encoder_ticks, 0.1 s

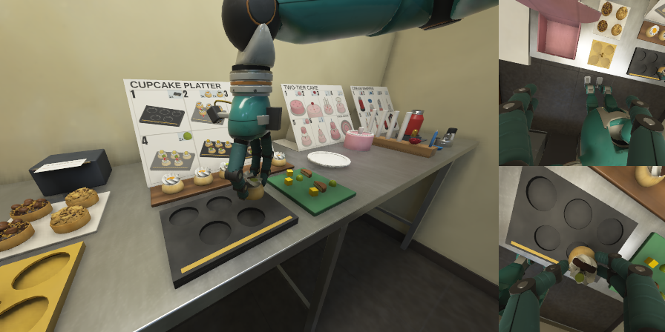R joints 82 74 -74 125 87 -79 136, 379 -225 82, 0 0 -100, 39 -92 0, 36, tips 0 -26 145, 12 26 147, -12 26 147. L joints 117 73 -60 101 -58 115 -26, 382 215 412, -1 -1 -100, 0 -100 1, 126, tips 0 75 145, 12 -74 147, -12 -74 147. Torso joints 469. Base. Head -39 24. Camera 179 -59 234, 71 -58 -41, -63 -77 0
2977,2893,1205,3465,3038,1144,3595,36,0,-26,145,12,26,147,-12,26,147,3384,2876,1368,3196,1383,3355,1758,126,0,75,145,12,-74,147,-12,-74,147,469,0,0,2048,1600,2322

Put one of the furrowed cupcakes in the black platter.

2971,2888,1202,3469,3029,1148,3601,21,0,-20,143,12,23,146,-12,21,146,3384,2876,1368,3195,1383,3355,1758,126,0,75,145,12,-74,147,-12,-74,147,469,0,0,2048,1601,2321
